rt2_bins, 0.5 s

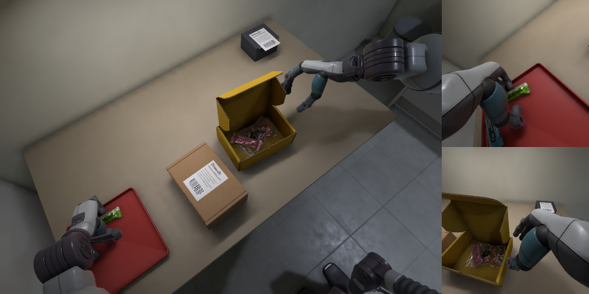R 679 -124 148, 7 50 -86, 98 -19 -3, 61, tips 22 17 153, 30 99 155, 6 99 155. L 756 564 10, 0 -1 -100, -99 10 0, 29, tips 23 -24 134, 24 -93 136, 8 -55 93. Base. Camera 413 336 776, 38 -24 -89, -61 -79 -4

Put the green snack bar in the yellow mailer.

0 128 128 128 128 128 128 124 128 128 128 128 128 128 128 128 128 128 128 126 128 128 128 209 128 125 128 129 133 128 128 128 128 128 128 128
